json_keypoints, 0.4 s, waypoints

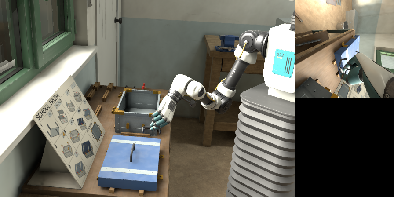R 499 -332 108, 44 -56 -70, 65 74 -18, 0, tips 14 39 124, 16 59 126, 7 44 66, -9 38 60, -20 38 54. Base. Camera 1439 550 765, -66 -65 -38, -71 70 4
{"arm": {"points": [446.4, -264.9, 191.9, 492.5, -339.6, 109.5, 505.6, -324.9, 105.9], "thumb": [14.4, 38.8, 124.0], "index": [16.1, 58.9, 126.3], "middle": [6.8, 44.0, 66.1], "ring": [-9.3, 37.9, 59.5], "little": [-20.3, 38.5, 53.8]}, "base": [0.0, 0.0, 0.000]}

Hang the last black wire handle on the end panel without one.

{"arm": {"points": [500.5, -226.0, 187.3, 538.3, -326.7, 133.0, 548.6, -314.3, 121.0], "thumb": [16.2, 49.9, 120.1], "index": [17.7, 47.6, 122.8], "middle": [6.7, 44.0, 66.0], "ring": [-9.5, 37.7, 59.1], "little": [-19.6, 38.5, 54.0]}, "base": [0.1, 0.0, 0.001]}
